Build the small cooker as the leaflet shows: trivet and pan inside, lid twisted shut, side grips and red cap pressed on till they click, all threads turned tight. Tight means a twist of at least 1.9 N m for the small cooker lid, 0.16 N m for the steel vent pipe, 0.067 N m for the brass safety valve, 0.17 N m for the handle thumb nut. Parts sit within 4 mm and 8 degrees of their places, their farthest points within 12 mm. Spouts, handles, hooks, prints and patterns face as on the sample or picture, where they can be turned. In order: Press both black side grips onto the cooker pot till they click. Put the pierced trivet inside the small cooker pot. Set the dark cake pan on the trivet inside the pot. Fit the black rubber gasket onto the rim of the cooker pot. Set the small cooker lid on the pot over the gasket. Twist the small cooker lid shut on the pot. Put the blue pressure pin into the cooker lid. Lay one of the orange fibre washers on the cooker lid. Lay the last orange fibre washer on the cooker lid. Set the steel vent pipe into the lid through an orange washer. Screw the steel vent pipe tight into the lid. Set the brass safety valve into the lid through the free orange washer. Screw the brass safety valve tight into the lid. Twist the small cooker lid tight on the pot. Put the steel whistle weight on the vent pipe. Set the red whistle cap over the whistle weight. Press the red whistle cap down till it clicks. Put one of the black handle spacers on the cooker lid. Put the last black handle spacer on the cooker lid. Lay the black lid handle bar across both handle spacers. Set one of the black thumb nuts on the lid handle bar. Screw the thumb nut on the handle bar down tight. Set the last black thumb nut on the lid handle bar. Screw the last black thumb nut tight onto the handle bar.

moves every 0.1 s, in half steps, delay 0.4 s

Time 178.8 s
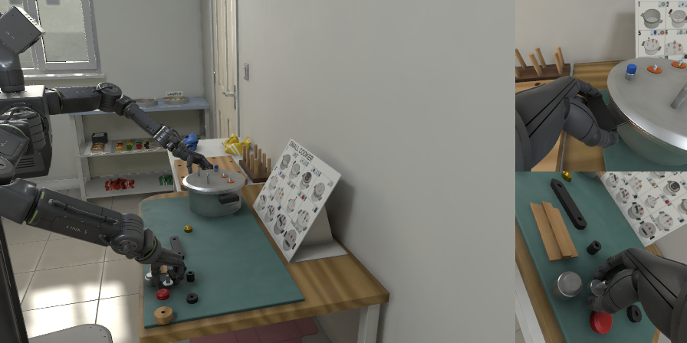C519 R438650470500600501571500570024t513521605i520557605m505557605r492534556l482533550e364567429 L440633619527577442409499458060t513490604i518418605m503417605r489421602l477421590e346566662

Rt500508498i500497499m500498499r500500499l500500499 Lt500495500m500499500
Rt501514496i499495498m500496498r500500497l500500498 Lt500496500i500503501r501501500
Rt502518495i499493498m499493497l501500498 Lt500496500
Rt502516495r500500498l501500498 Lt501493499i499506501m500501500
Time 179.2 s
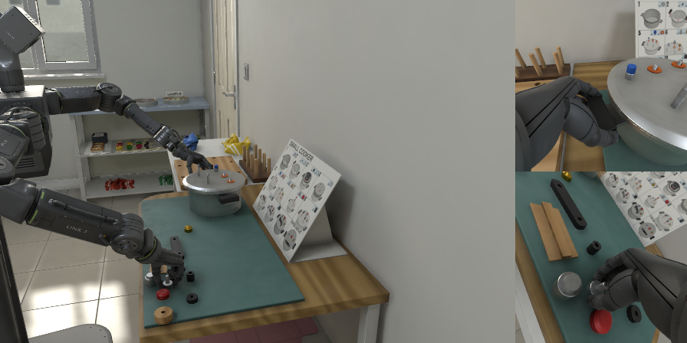C519 R438650470500600500571500570020t513521605i520555606m505555606r492534556l482533550e364567429 L440633619527577442409499458060t513490604i518417605m503416605r489421602l477421590e346566662

Rt502516495i499492498m500493497r500500498l501500498 Lt501489499i499509501m500502500r500502500
Rr500500498 Lt501486498i500510501m500503500
Rr500500498l500500498 Lt501488498i500508501r500503500
Lt501490499i500506501m500501500
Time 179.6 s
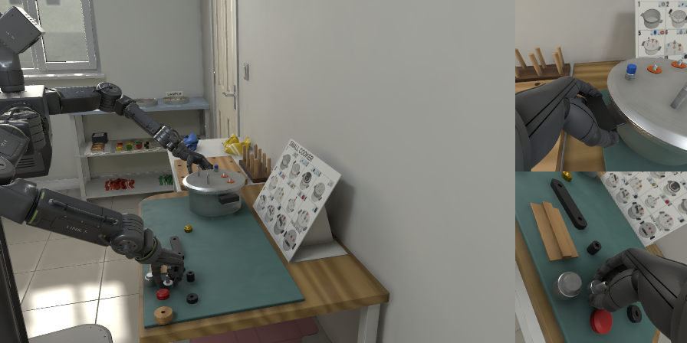C519 R438650470500600501571500570017t513524604i520554605m505555605r492534553l482533548e364567429 L440633619527577442409499458061t513490604i517417605m503416605r489420602l477421590e346566662

Rr500500498l500500498 Lt500493500i500505501m500500501
Lt500495500i500504501m500499500r501502500
R498496501r500500498l500501498 Lt500496500i500503501r501501500
R497478503 Lt500497500
R500458510 Lt500495500i500505501
R505432532500498500500r500501499l500501499 Lt501491499i500507501m500501500
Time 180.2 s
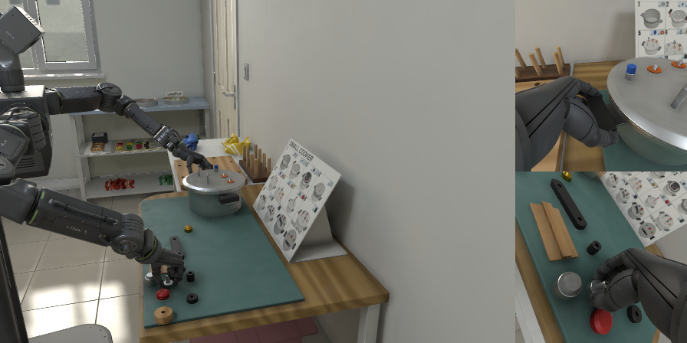C519 R438650470500600501571500570017t513524604i521554605m505555605r492534549l482533545e364567429 L440633619527577442409499458061t512490604i517417605m503416605r489421602l477421590e346566662

R510418556500496500500 Lt501486498i500509501m500503500r501502501
R515416584500494500500 Li500509501r501503501
R518424601500494500500 Lt501489499i500507501r501503500
R521434614500494498500r499501499 Lt500492500i500505501m500501501r500501500
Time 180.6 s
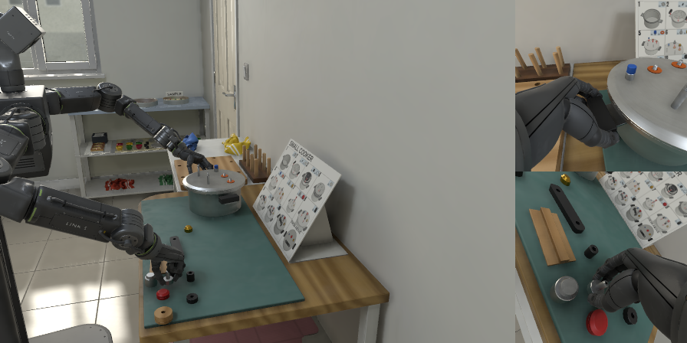C519 R439643473500600501571500571017t513524604i521554606m505555605r492534548l482535543e362566429 L440633619527577442409499458060t513490604i517418605m503416605r489421602l477421590e346566662

R523442620500494498500 Lt500494500i500504501m500500501
R524450627 Lt500495500i500503501m500499500
R523454629500496500500 Lt500496500
R523458629500496500500 Lt500494500i500506501
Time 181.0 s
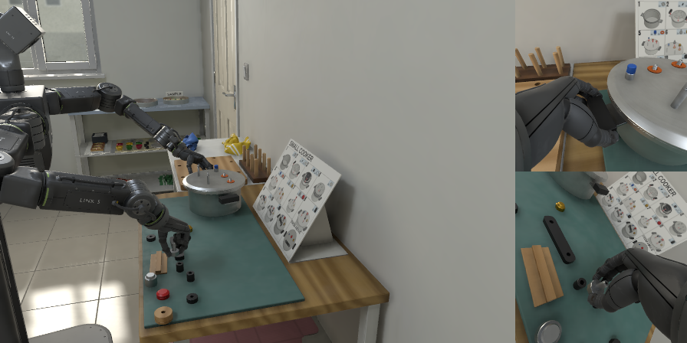C519 R442631489500600500568500573017t513524604i521554606m505555605r492535547l482535543e368565430 L440633619527577442409499458060t513490605i518417605m503417605r489421602l477421590e346566662

R523460629500494498500 Lt501490499i499509501m500502500
R523464629502494499500e598486566 Lt501484498i499511501m500503500r501502500e502500500
R523468629502494499500 Lt501483497m500503500
R525470629 Lt501486498i500508501
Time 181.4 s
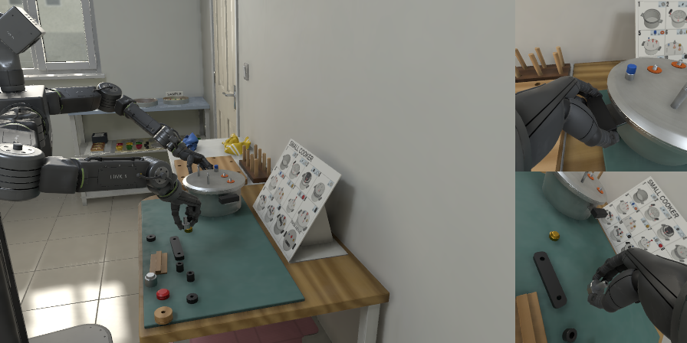C519 R447623511499600500566501575017t513524604i521554606m505555605r491535547l482535543e382564436 L440633619527577442409499458061t512490605i518418605m503416605r489421602l477421590e346566662

R523472631500496500500 Lt500490499i500506501m500501500
R525474631500496500500 Lt500492499i500505501
R525476633500494498500 Lt500494500i500504501m500499500r501501500
R525478633 Lt500495500i500503501
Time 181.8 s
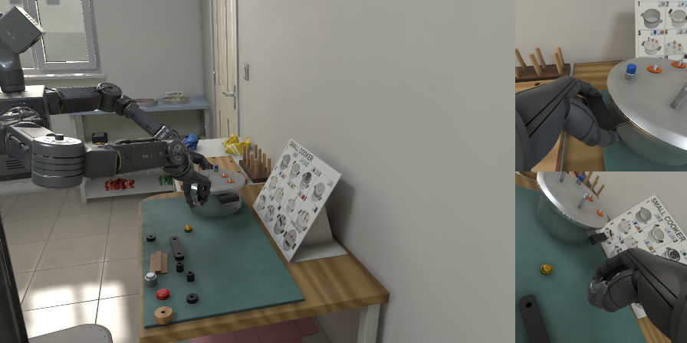C519 R451619529500600500564500577017t513524604i521554606m505555605r491535547l482535543e398562448 L440633619527577442409499458059t513489604i517418605m503417605r489421602l477421590e345566662

R523480633500496498500e561484617 Lt500496500
R523484633500496498500 Li500503500r500501500
R525488631502496499500t502515496i498491497r500501500 Lt500493499i500506501m500501500
R525492631502494499500 Lt500488498i500508501m500502500
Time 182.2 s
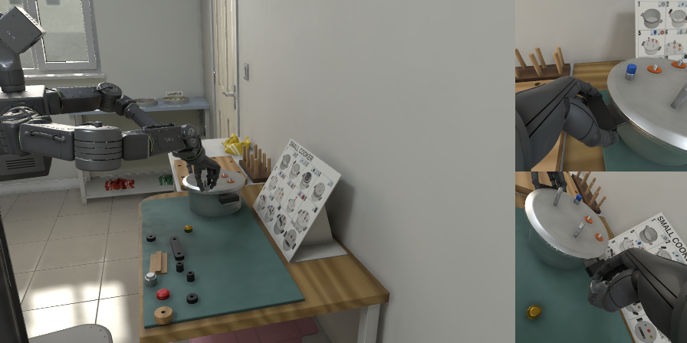C519 R456614555500600500562500579017t513524604i521554606m505555605r491535547l482535543e411560465 L440633619527577442409499458061t512490605i517417605m503416605r490421602l477421590e345566662

R525498631 Lt500487498i500509501r500502500
R522506624500496498500 Lt500489499i500506501
R521516614500496498500 Lt500492500i500505501
R515528584e501520593 Lt500494500i499504501m500500501
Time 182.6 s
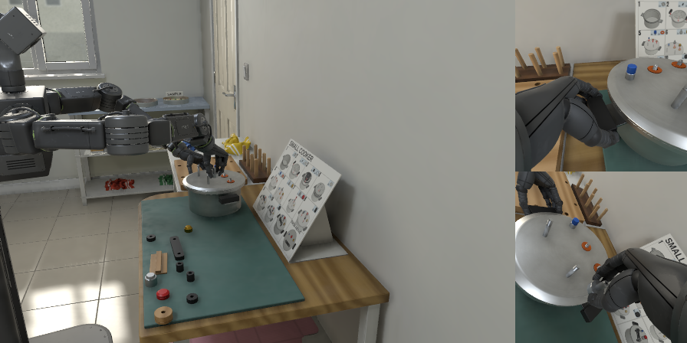C519 R460613574499600500560500580017t513524605i520554605m505555605r491536547l482535543e419558486 L440633619527577442409499458060t513490604i518418605m503417605r489421602l477421590e345566663

R511534552e499520566 Lt500495500i499503501m500499500r501501500
R505526524 Lt500496500
Lt500494500i500505501
Lt500490499i500508501m500501500
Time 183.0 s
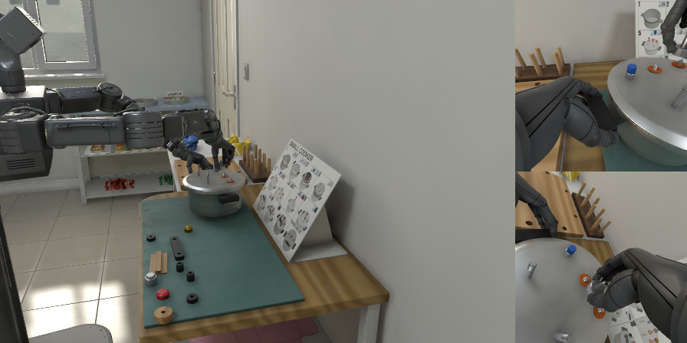C519 R464615594499600500558501582017t513524605i520554605m505554605r491536547l482535543e422561506 L440633620527577442409499458060t513490605i518418605m503417605r489421602l477421590e345566663

Lt500485498i500510501m500503500r500502500
Lt500484497i499510501
Lt500486498i499508501
Lt500490499i499506501m500501500
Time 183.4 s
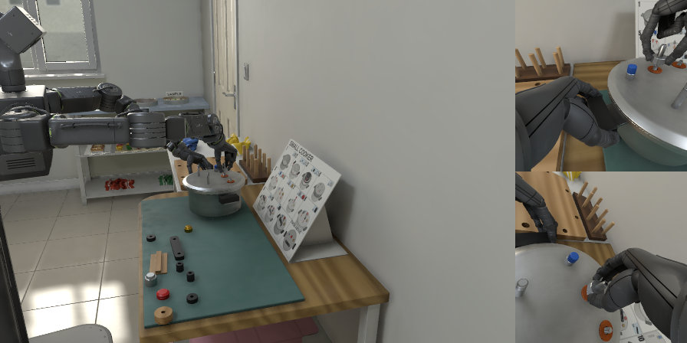C519 R465619597500600500558500582017t513524605i520554605m505554605r491536547l482535543e422562510 L440633620527577442409499458061t513490605i518418606m503416605r490421602l477421590e345566663

Lt500492500i500505501m500500501
R497498495 Lt500494500i500504501
Lt499495500i500503501m500499500r501501500
Lt499496500
Lt499493500i500506501m500501500
Lt500487498i499509501m500502500r500502500
Lt500481497i499512501m500504500r500503500
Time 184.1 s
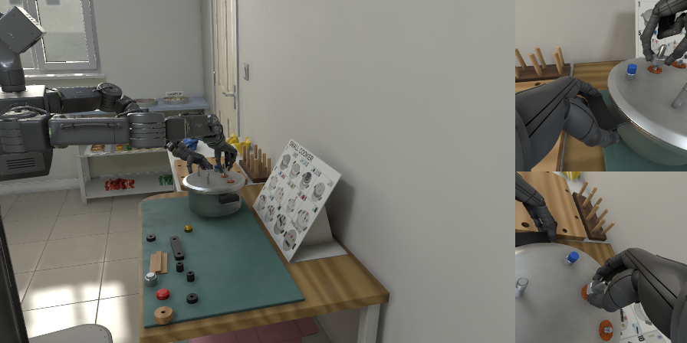C519 R465619597500600500558500582017t513524605i520554605m505554605r491536547l482535543e422562509 L440633620527577442409499458061t513490605i518417605m503416606r489421602l477421590e345566663

Lt501479496i499513501m500504500
R498500500501500502500 Lt500483497i500509501m500503500
R500500500 Lt500488498i500507501m500501500
R500502500501500502500 Lt500492499i500505501r501502500
Lt499493500i500504501m501500500r501501500
R498504500 Lt499495500i500503501m500499500
R498508500 Lt500495500
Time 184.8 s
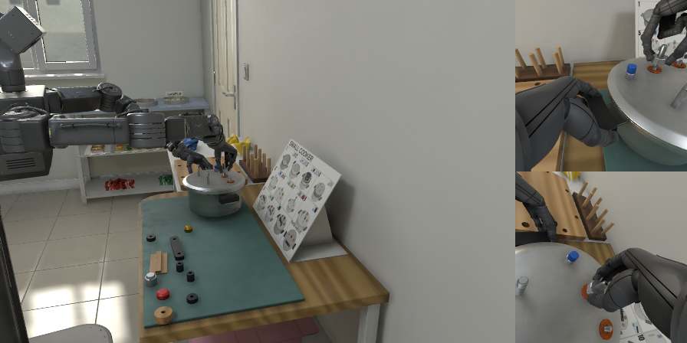C519 R465619597499600501558500582017t513524605i520554605m505554605r491536547l482535543e422563509 L440633620527577442409499458060t513490604i518418605m503417605r489422602l477421590e345566663

R496512499 Lt500496500
R497514497 Lt500493500i499506501
R497512497 Lt500488499i499508501m500502500
Lt500483497i499511501m500503500r500502501
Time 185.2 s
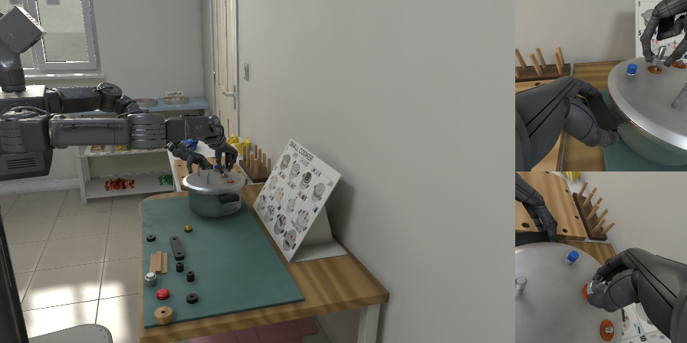C519 R465620597499600501558500582017t513524605i520554605m505554605r491536547l482535543e422563509 L440633620527577442409499458061t513491605i518417605m503416605r489421602l477421590e345566663

Lt500482497i500511501m500504500r500503501
Rt500515495m500494498 Lt500485498i500509501m500503500
R499498498 Lt500490499i500507501m500501500r501501500
Lt500489499
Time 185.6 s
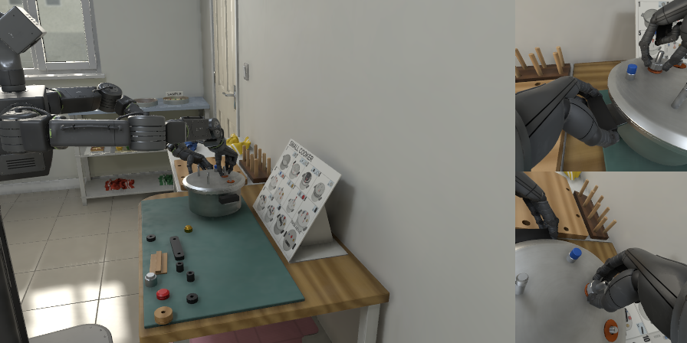C519 R465621597499600501558500582017t513524605i520554605m505554605r491536547l482535543e422564509 L440633620527577441409499458059t513489605i517418605m503417605r489421602l477421590e345566663

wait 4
R500498498498538500500t501518494i498490496m500492497 Lt499492499i499505501
R500496498498576500500t502526490i498486495m500488495 Lt499494499i500504501m500499500
R498496500499604498500t502527489i498485495 Lt499495499r501500500
R496498499499614498500i497485495m499488495 Lt500496500i500503501
R494498499500616498500t503527489e486494577 Lr500499500
R494498499500618498500t503521493i497489497m499491497e478492594 Lt500494500i499505501
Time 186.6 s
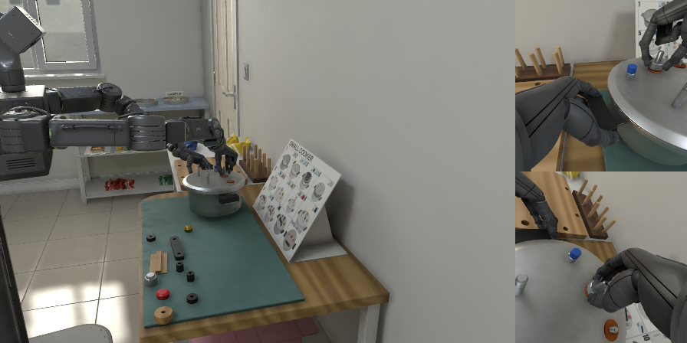C519 R465621597498600500566501575017t513524604i520554605m505554605r491536547l482535543e421563511 L440633620527577442409499458060t513490605i517417605m503417605r489421602l477421590e345566663

R495500497500616498500t501507498i500496499m501497499e469484606 Lt500491499i499508501m500501500r500501500
R497500497499610498500t500499500i501500500m501500500e458480620 Lt500487498i499510501m500503500
R499498498499578498500t500498500i501501500m501501500 Lt500486498
R498496500500534500500t500501500i500499500m500499500e479488546 Lt500488499i500507501
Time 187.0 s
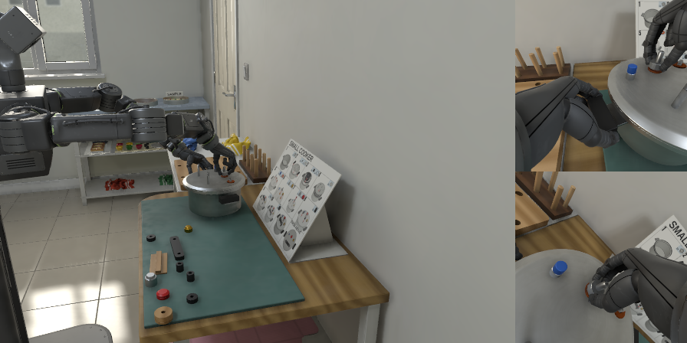C519 R465621597499600500598501520016t512525604i520554605m505554605r491536547l482535543e420561522 L440633620527577442409499458061t513491605i518417606m503416605r490420602l477421590e345566663

R497494497500468500500t500501500i500499500m500500499 Lt499491499i500505501m500501500
R497492497500412500500t500497500i500503500m500504500e525470428 Lt499493500i500504501m500500501
R499490498500378500500t501490500i500510499m500511500r500500501l500499501e531474401 Lt499495499i500503500m500499500
R500492498502364500500t501489499i498511499m500512500r500498505l500498505e528488396 Lt499496500
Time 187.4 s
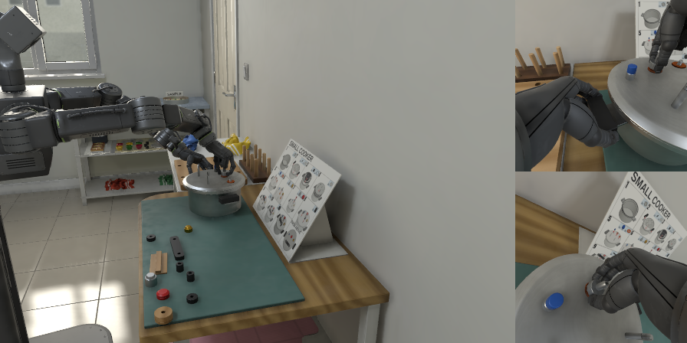C519 R465622597500600500594500465021t512522604i522555606m506556605r491536547l482535543e414557536 L440633620527577441409500458059t513490604i517418605m503417605r490420602l477421590e345566662

R502494499501360502500t501493500i498507500m499506500r500499504l500499503e523508409 Lr500499500
R504494501502360500500t500501500i499500500m499498500r500499505 Li500503501
R498498501502364499500r500499504l501500501 Lt500496500
R492504500504368499500i500499500m500499500r500499504l501499504 Lt500495499i500505501
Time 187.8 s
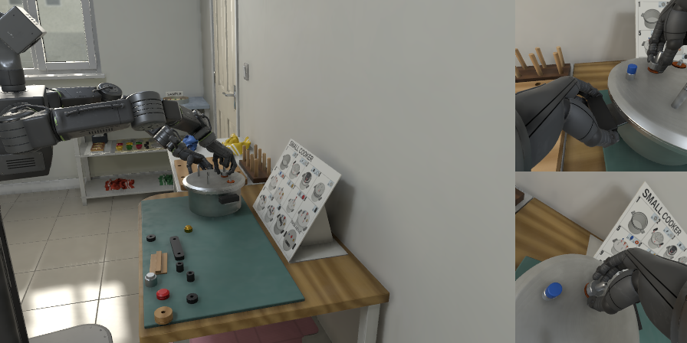C519 R465621597500600500599500511033t512516605i522562605m506563605r491536548l482534543e419553523 L440633620527577442409500458061t513490604i518417605m503416605r489420602l477421590e345566663

R494508499504372499500t500505500i500495500m500496500 Lt500491499i500507501m500501500r500501500
R499508496504376501500m500495500 Lt500489499i500508501m500502500
R499506496506404501500t500504500i500495500 Lt500491499i500506501
R497504497506442501500t500504500i500495500m500495500 Lt500492499i500505501m500501500
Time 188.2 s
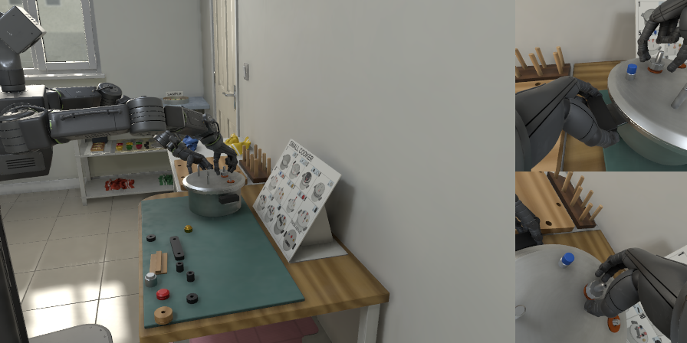C519 R465621597499600498562503579036t513514604i520564605m505564605r491534554l482533547e421559512 L440633620527577442409499458061t513490605i518417605m503416605r489419602l477421590e345566663

Rt500504500i500495500m500495500 Lt500494500i500504501m500500501
R497498497502492499500t500504500i500495500m500495500 Lt500495500i500503501m500499500
Rt500504500i500495500m500495500 Lt500496500r500499500
Rt500501500i500498500m500499500 Li500504501
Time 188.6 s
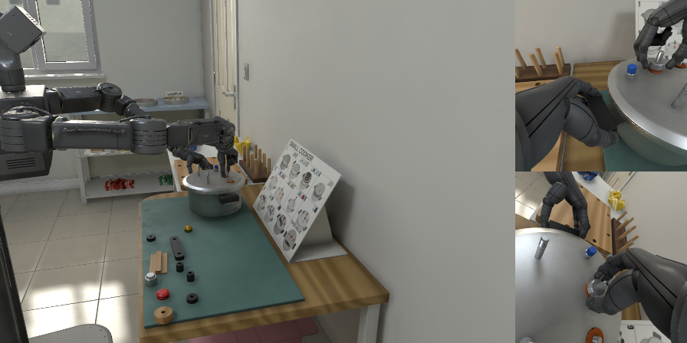C519 R465622597499600499499501600026t513520605i520558605m505558605r491534556l482533550e420570517 L440633620527577442409499458060t513490604i518418605m503417605r489420602l477421590e345566663

R497498497500512500500t501511497i499495499m500495498r500500499l500500499 Lt500492499i499507501m500501500r500501500
R496498499498550500500t502522492i498490496m500490495r500500497l500500498e507472471 Lt500489499i499508501m500502500r500501500
R496496499498588500500t503527489i497487495m500487494l501500498 Lt500488499
R500494500500614500500l501501498 Lt500490499i500506501r500501500
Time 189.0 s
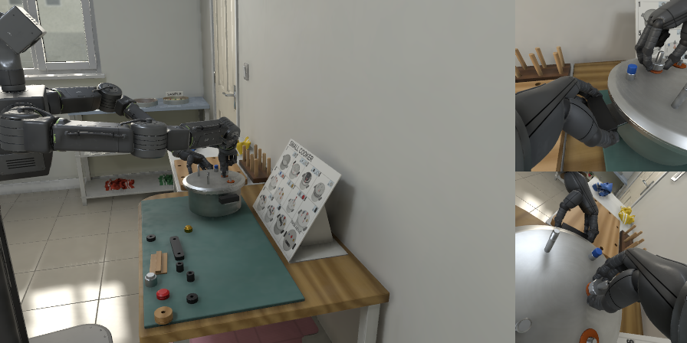C519 R465622597500600500496500600020t513522605i521554606m505555606r491534556l482533550e420570517 L440633620527577442409500458061t513491604i518417605m503416605r489419602l477421590e345566663

R504494499502622500500t502526489i498486495m499486494r500500498l501501498 Lt500492500i500505501
R502494499502628499500r500500498l500500498e496446528 Lt500494500i500504501m500500501
R500494498502634499500r500500498l500500498 Lt500495500i500504501
R497496497503638497500 Lt499496500i500503501r501500500
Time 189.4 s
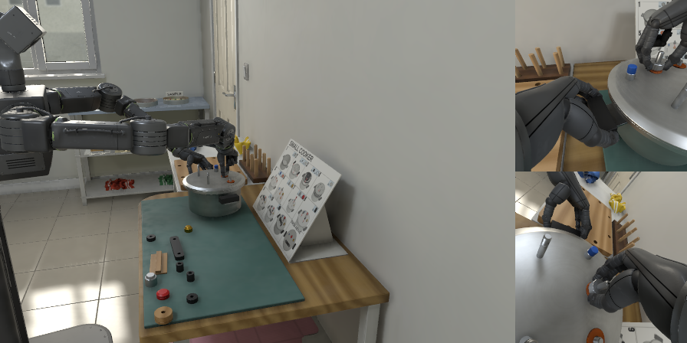C519 R465622597500600498527502596016t513524604i520553605m506554605r492534553l482533548e421563512 L440633620527577442409500458060t513490604i517418605m503417605r489420602l477421590e345566663

R495496497503640497500t501520493i498490497m499489496r500500498e481494592 Lt499493499i500507501m500501500
R495496497501640496500t500507498i499497499m500496499r500501500 Lt500487498i499510501m500502499r500501500
R497498497501634496500t500499500i500501500m501500500r500500501l500500501e460514618 Lt500480496i499513501m500504499r500502500
R497496497500594498500t500499500i500501500m500501500 Lm500504500
